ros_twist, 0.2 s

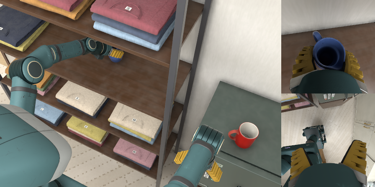R 330 -340 252, 0 0 -100, 0 -100 0, 87. L 806 241 70, 72 -28 -64, -37 -93 0, 60. Camera -95 -355 1208, 52 26 -82, 45 -89 0

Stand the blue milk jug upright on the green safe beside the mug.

right_twist: {linear: {x: 0.000, y: 0.000, z: 0.000}, angular: {x: 0.00, y: 0.00, z: 0.00}}
right_gripper: {position: 0.087}
left_twist: {linear: {x: -0.006, y: -0.001, z: -0.003}, angular: {x: 0.00, y: 0.01, z: 0.49}}
left_gripper: {position: 0.037}
